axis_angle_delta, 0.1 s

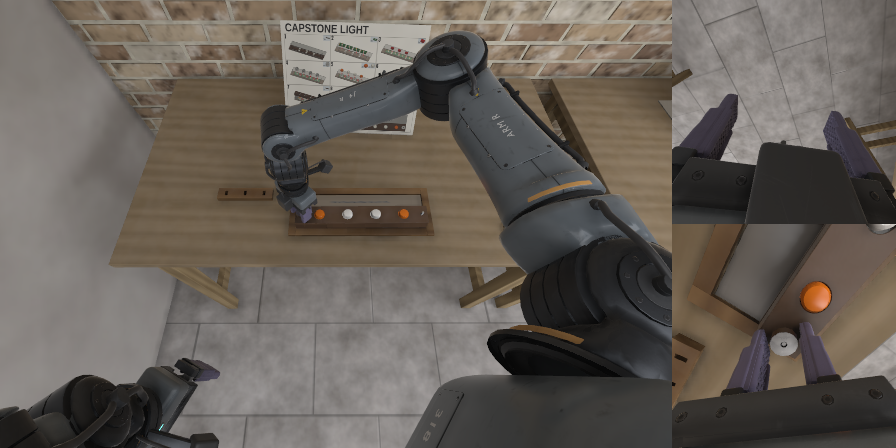R 507 -290 893, 0 -1 -100, -99 11 0, 34. L 340 120 1077, 0 0 -100, 20 -98 0, 94. Base. Head -52 63. Camera 199 -50 1568, 28 -36 -89, -79 -62 0

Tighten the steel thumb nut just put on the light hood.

right position: 0.0 0.0 0.1; rotation: 0.00 0.00 1.00 25.5
left position: 0.0 0.0 0.0
base: 0.0 0.0 0.0
head: 0.1 0.0
